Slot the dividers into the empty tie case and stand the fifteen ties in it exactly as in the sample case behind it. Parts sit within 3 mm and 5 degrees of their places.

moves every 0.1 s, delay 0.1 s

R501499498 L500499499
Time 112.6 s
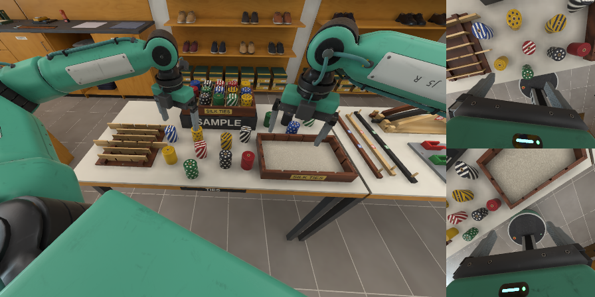C548 R551579329500600500590500457110e627536277 L467589352500600500591500458110e379548327

B502498503
R500499499 L501499498 B507491510
B515482520
B522473530
B529466539
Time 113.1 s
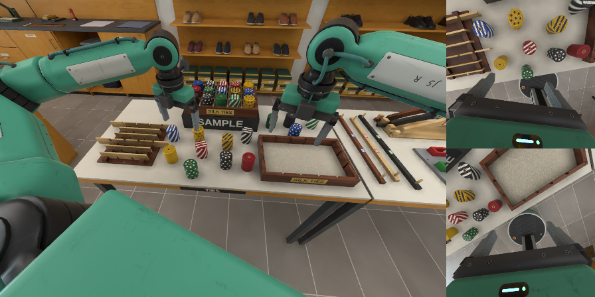C548 R552578329501600500590500457110e627536276 L468589353500600500591500458110e380548329

B535460547
B539456552
B542452556
B543451558
B544451559
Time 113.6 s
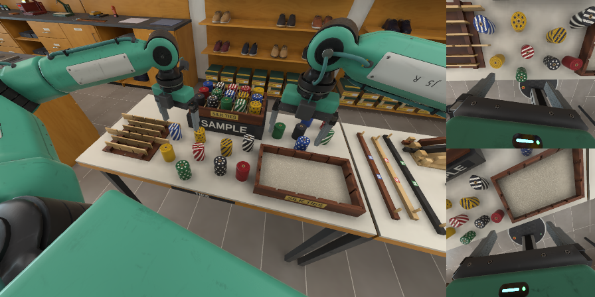C548 R551579329500600500590500457110e625536274 L467589353500600500591500458110e379548329

B543452557
B540454553
B535459548
B530465541
B524472533
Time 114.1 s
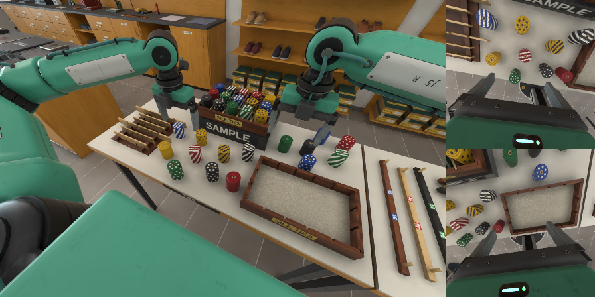C548 R551579329500600500590500457110e625536275 L467589352499600500591500458110e378548328

B517480524
B509489513
hold
hold
hold
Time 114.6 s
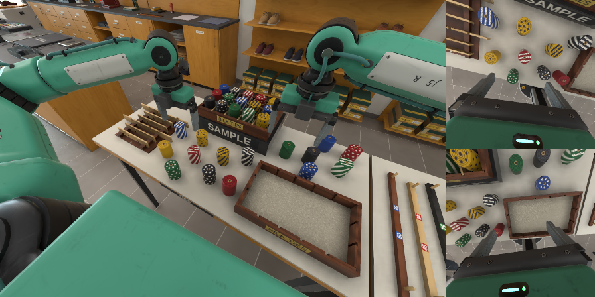C548 R551579329500600500590500457110e627536277 L467589352500600500591500458110e379548326

hold
hold
hold
hold
hold
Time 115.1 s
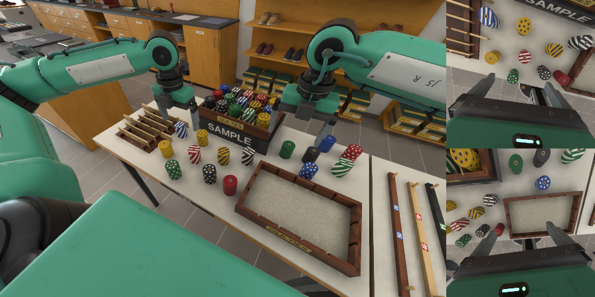C548 R551579329500600500590500457110e627536277 L467589352500600499591500458110e379547327

R500499498
hold
R503496499 L498500501500501500460
R508489499500502500500 L491504507500503500460
R520484498500505500500 L481509515500509500460
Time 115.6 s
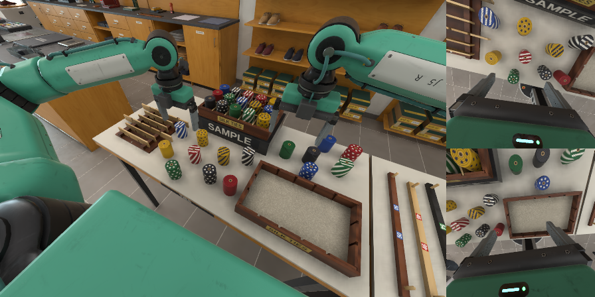C548 R552578329500600500590500457110e627536277 L466589353500600499590500457098e379548327

R537484498500510500500 L470514524501519500460
R552488498500515500500 L462517531501527500460
R559492498500517500500 L459519534501531500480
R561496498500517500500 L457518536501533500500
R561498499500517500500e523502469 L456516537501533501500
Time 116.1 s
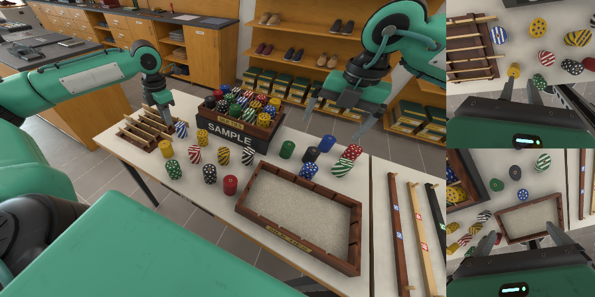C548 R576571329500600500578500437110e638535266 L447598368500600500564499423029e371554319

R561499499500518500500 L455513538501532501500
R561498498500518499500 L455509539501532500500
R561499498500517499500 L455505538501533500500e500500499
R561500498500517500500 L454504538501533501500e503497503
R561500498500517500500 L456509537501533501500
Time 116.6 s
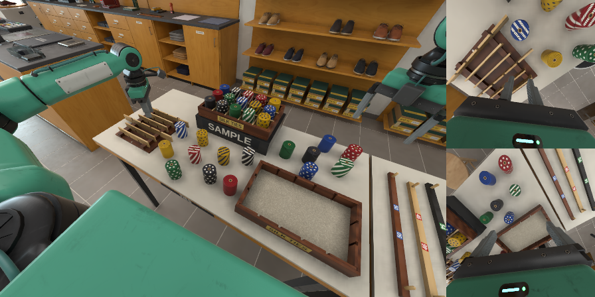C548 R608571329500600500553500415110e649537250 L422605389500600499509499400029e368556314

R560500498500517499500 L461521534501532500500
R560499499500517499500 L468533528501531500500
R560500499501517500500 L479541519501528500500
R561501498501517500500 L490539510502522500500
R561503497500518499500e502500495 L497528504502512500500
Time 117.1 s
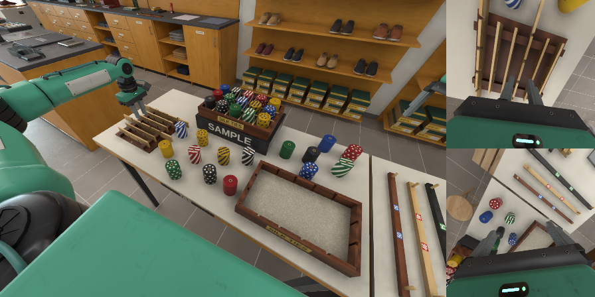C548 R641571329499600500524500403110e654540241 L405621403500600499455499411029e370557317

R558505497500517499500e500498499 L499516500
R552509498500515499500e500504502 L500506499
R541513499500511499500e499506504
R525515500
R511511499501502500500 L501499499
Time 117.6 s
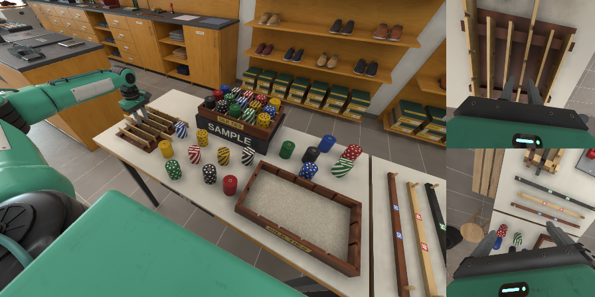C548 R668576329500600499497499400110e655541239 L404627404500600500450500414029e370558318

R503504499
hold
hold
hold
hold
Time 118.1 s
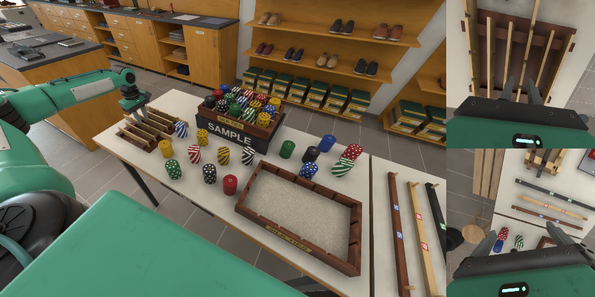C548 R669578329500600500497500400110e655542239 L404627404500600500450500414029e370559318

hold
R500499498 L501497498
R500499497
L500498498
hold
R500499499
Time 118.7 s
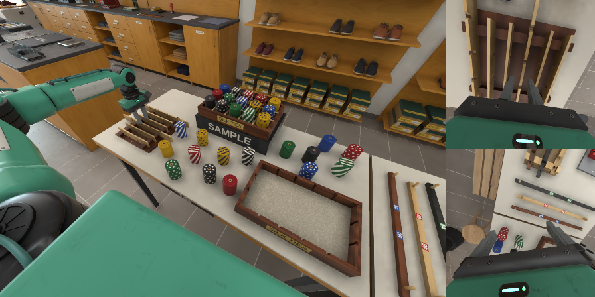C548 R669578329500600500497500400110e655542238 L404626404500600500450500414029e370559318

L500500499
L499507498499500501500
L498515497e503500505
L498520498e503500505
L499521499e504501506
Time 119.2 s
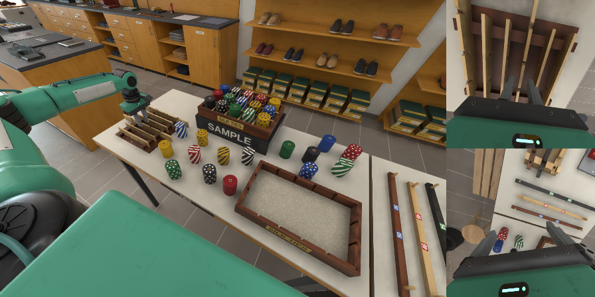C548 R669578329500600500497500400110e655542239 L404630403499600499450499414029e370559318

L500518499
L501512499
L500506499
hold
hold
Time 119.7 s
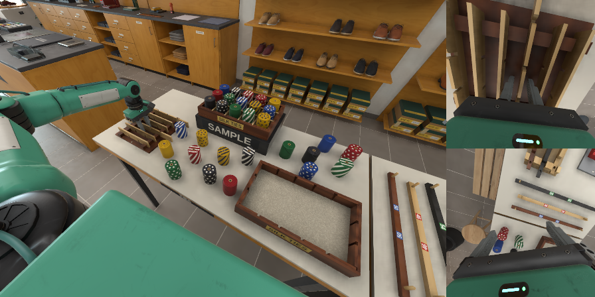C548 R669578329500600500497500400110e655542238 L403639403499600499450499414029e371560319

hold
L500498499500500501472
hold
hold
hold
L500494498
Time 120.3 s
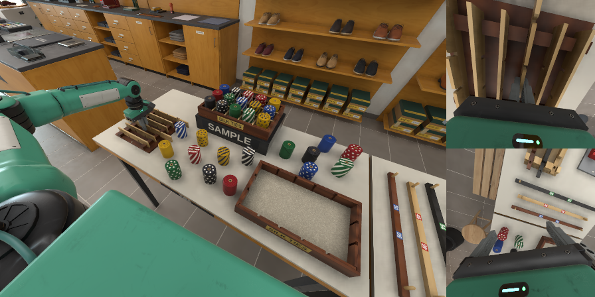C548 R669578329500600500497500400110e655542238 L403639403499600499450499414006e372560320

L500485498
L504473496
L513461492
L525457485
L539465476
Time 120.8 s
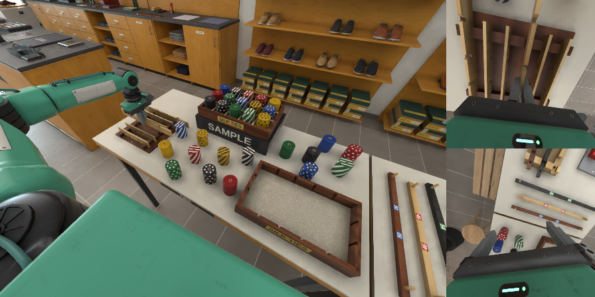C548 R669578329500600500497500400110e655542238 L407626401499600500450499414006e370559317

L549476469
L554484467
L556491466499500499500e508495508
L557496465
L557498465
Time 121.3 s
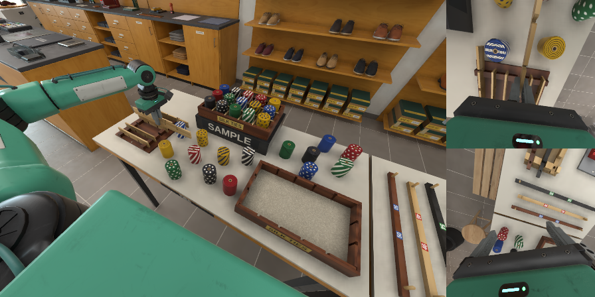C548 R669578329500600500497500400110e655542239 L434617386499600500450499413006e370557318

L557499465
L557499465
L557500465e525493525
L556500465500500499500
L556499466
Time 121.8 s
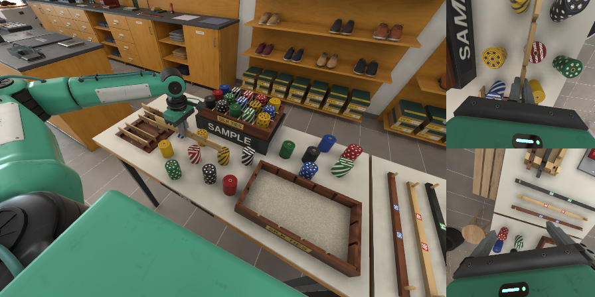C548 R669578329500600500497500400110e655542239 L465616368499600500450499413006e380555328

L556499466
L556499466
L555500466e549495529
L556499465e555495528
L555499466e557495525
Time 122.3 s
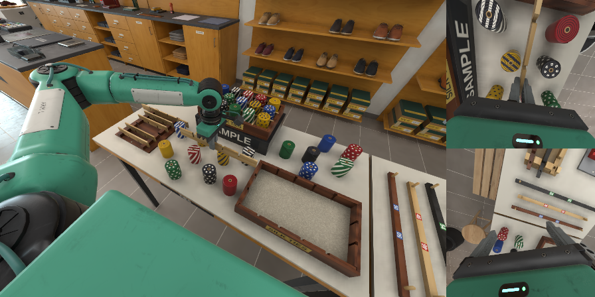C548 R669579329500600500497500400110e655542238 L495617351499600500450499413006e401553344

L555500465e561496521
L555499466
L555498466
L555498466
L555500465e568499504
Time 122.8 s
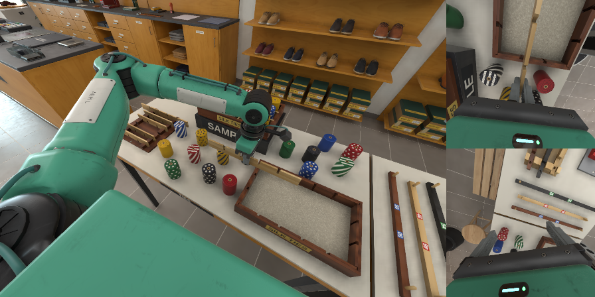C548 R669578329500600500497500400110e655542238 L526615333499600500450499413006e433550355

L555501466
L554503467
L552506468
L549509470e557508488
L539511476e545508488
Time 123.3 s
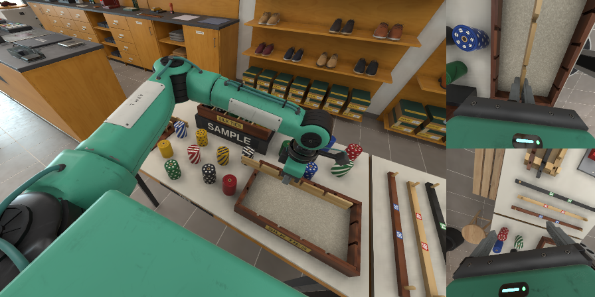C548 R669578329499600500497500400110e654542238 L556618316499600500450499413006e469552354

L524513484e529508491
L511512493
L503506498
hold
hold
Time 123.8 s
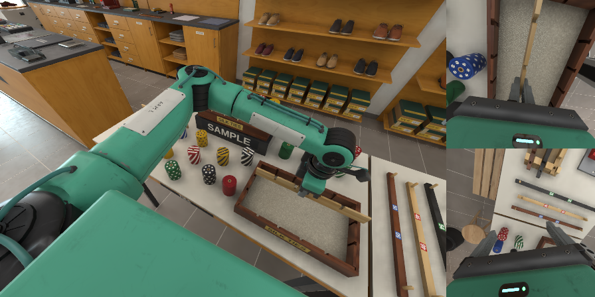C548 R669579329500600500497500400110e655542238 L566625310500600500450500413006e483556351

hold
L498499500
hold
L497499501
L496499501
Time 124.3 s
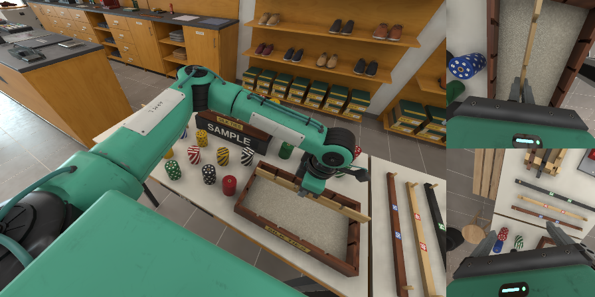C548 R669579329499600500497500400110e655542238 L565625311500600500450500414006e483556351

hold
hold
hold
L501505501499500498500
L503510503
L501510503499499498500
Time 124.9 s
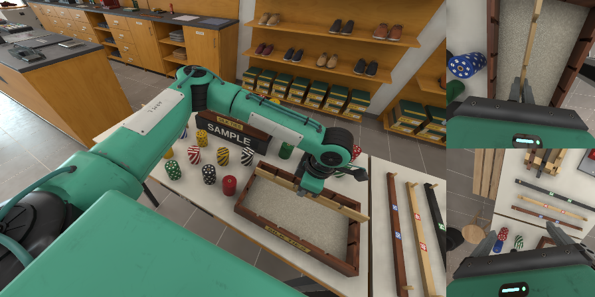C548 R669579329499600500497500400110e655542238 L565626311501600499450500414006e482557351

L500506501
L498505500
L497504500
L497502501
L497501501
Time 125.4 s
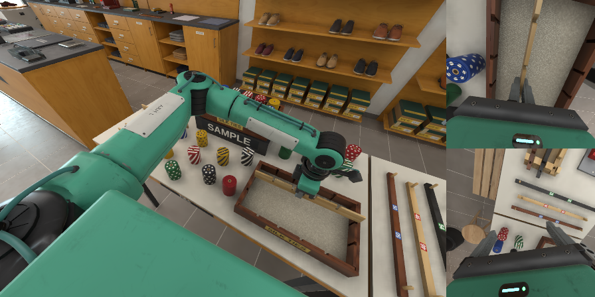C548 R669579329499600500497500400110e655542238 L565630312502600499450500413006e481560351

L498501500501500501500
L498503500
L499504500501500501500
L499506499501500502500
L499509499
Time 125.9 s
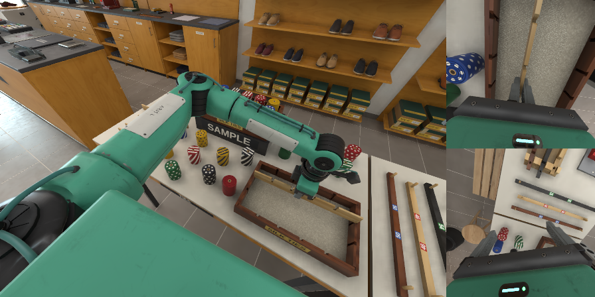C548 R669579329499600500497500400110e655542238 L565632312501600500450500413006e482560351

L499511499
L499511499
L499509499
L499507499
L499506500
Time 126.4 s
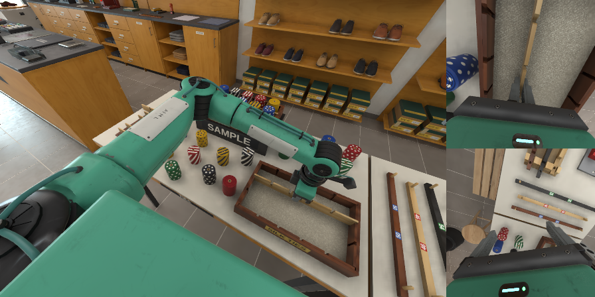C548 R669579329499600500497500400110e655542238 L565637312499600500450500413006e484563350

L499503500
hold
hold
L499499500
hold
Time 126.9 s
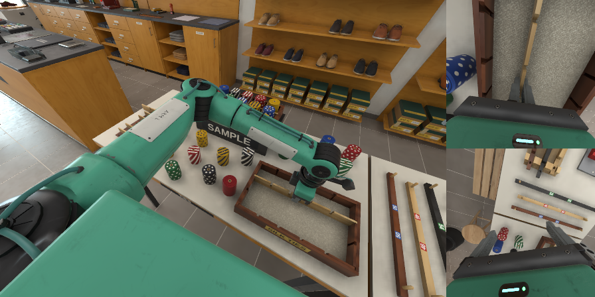C548 R669579329500600500497500400110e655542239 L565639312499600500450500413006e484564351

hold
hold
R498498499 L499499499500500500523
hold
hold
hold
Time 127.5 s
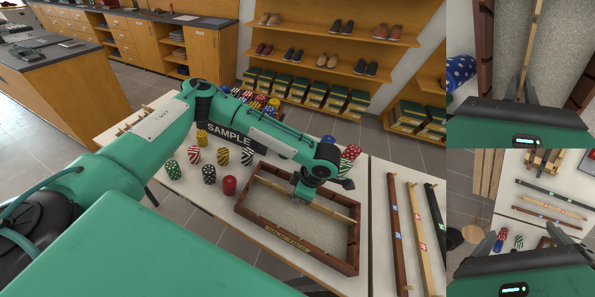C548 R669579329499600500497500400110e655542238 L565639312499600500450500413028e484564350

hold
L499492500
L498483500
L492472505
L484465511
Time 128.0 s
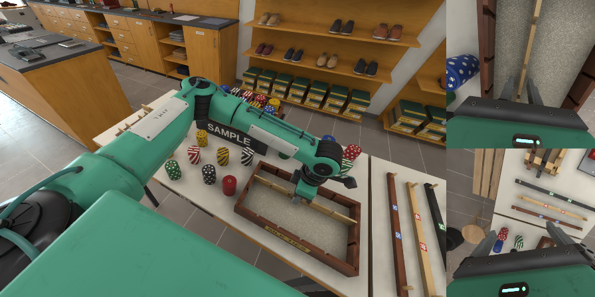C548 R669579329499600500497500400110e655542238 L565635312499600500450500413029e483563351

L471468522500500499500
L458478533e450486513
L450486540e443489511
L448492541e439493508
L448496541
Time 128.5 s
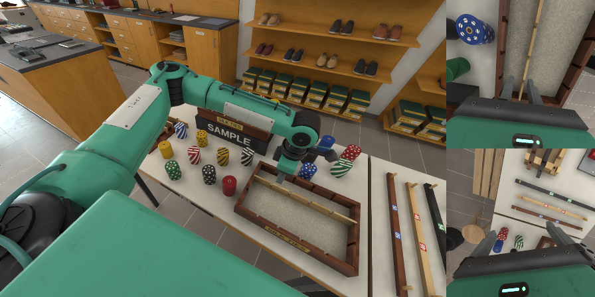C548 R669579329500600500497500400110e655542238 L549622326500600500450500413029e462554356

L449497541
L449499541
L449499541e445501493
L449499541e449499490
L449499541e450498487
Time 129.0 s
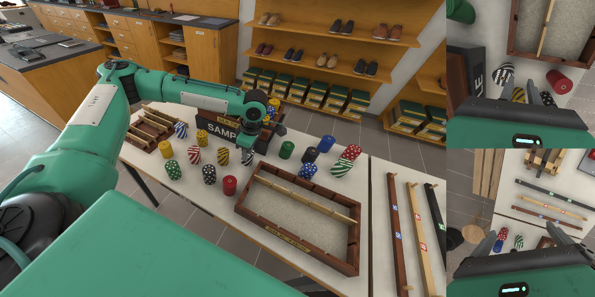C548 R669579329499600500497500400110e655542238 L524621345500600500450500413029e429554355

L449500540
L449499541
L449498542501501500500
L449499541e469501485
L450499541e472498485
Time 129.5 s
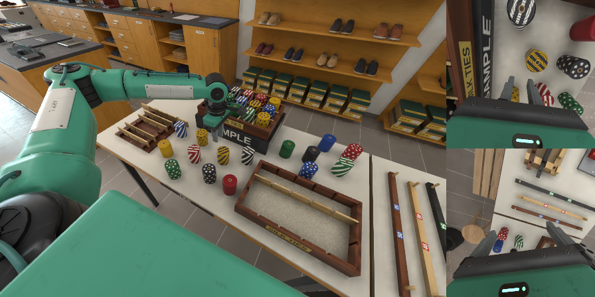C548 R669578329500600500497500400110e655542238 L493619370500600500450500414029e404554346

L450500541e476499486
L449500541
L449499541
L449499540
L450498540
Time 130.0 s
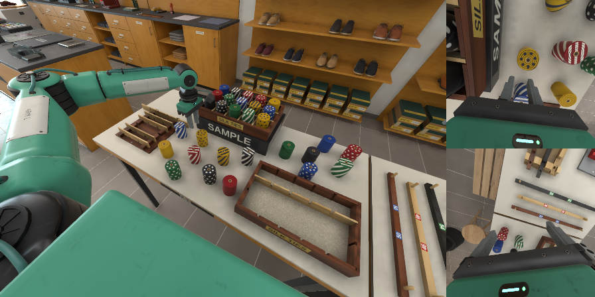C548 R669579329500600500497500400110e655542238 L466621392500600500450500414029e390555338

L450499541e497500498
L451500541e501497500
L451502540
L450503541
L453506538
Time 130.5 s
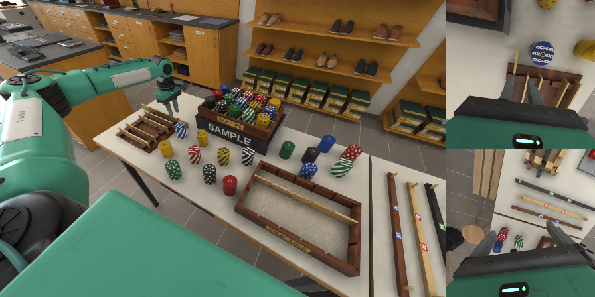C548 R669579329500600500497500400110e655542238 L438621414500600500450500414029e388556336

L457510535
L470512525
L483514514
L494509506
hold
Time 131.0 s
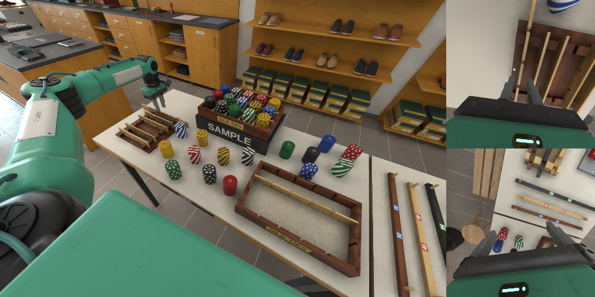C548 R669579329500600500497500400110e655542238 L418627429500600499450500414029e394559340

hold
hold
hold
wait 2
L503498498
hold
